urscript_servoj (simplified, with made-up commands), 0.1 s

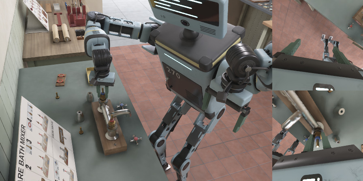R joints 128 41 -101 112 -82 84 -158, 459 -170 135, 0 0 -100, 74 -67 0, 26. L joints 25 122 28 118 131 -95 39, 339 352 342, 0 0 -100, 0 -100 0, 110. Torso joints 420. Base. Camera 900 587 850, -51 -60 -62, -79 62 5
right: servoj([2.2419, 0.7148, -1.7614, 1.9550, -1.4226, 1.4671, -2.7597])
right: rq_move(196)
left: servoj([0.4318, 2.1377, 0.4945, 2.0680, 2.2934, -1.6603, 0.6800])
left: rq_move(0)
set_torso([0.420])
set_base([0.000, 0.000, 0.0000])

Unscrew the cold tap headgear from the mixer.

right: servoj([2.2393, 0.7174, -1.7586, 1.9547, -1.4241, 1.4696, -2.7958])
right: rq_move(255)
left: servoj([0.4309, 2.1390, 0.4950, 2.0683, 2.2941, -1.6594, 0.6806])
set_base([0.000, 0.000, -0.0001])
